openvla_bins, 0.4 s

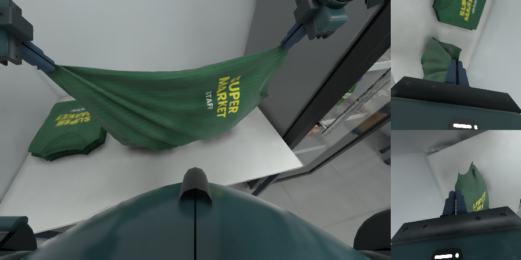R 259 -245 410, -11 18 98, 18 97 -16, 4. L -334 -148 325, -10 17 98, -18 -97 15, 3. Base. Head 0 50. Camera 1370, 0 -64 -77

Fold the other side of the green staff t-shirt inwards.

128 112 109 128 128 128 15 128 112 109 128 128 128 0 128 128 128 128 128
